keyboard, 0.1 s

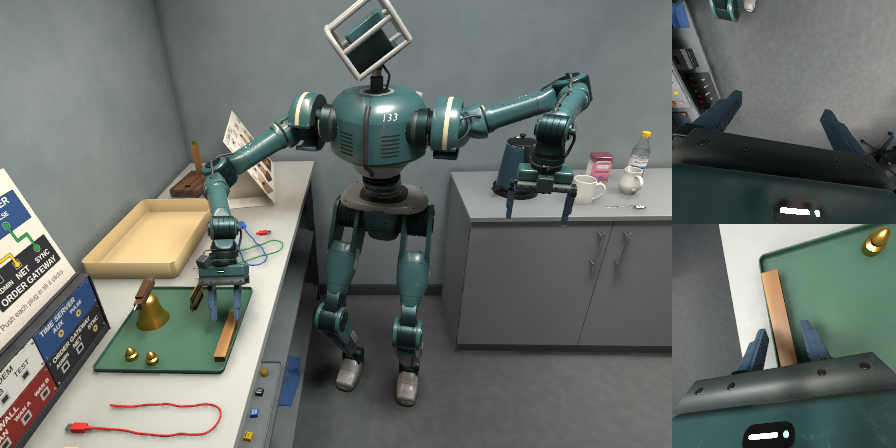R -296 699 826, 0 85 -52, -100 3 4, 46. L 451 514 927, 0 100 0, 95 0 -32, 110. Base. Camera 750, -2 49 87, 100 4 0

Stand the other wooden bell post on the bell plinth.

R> d2 f1 s9 k2
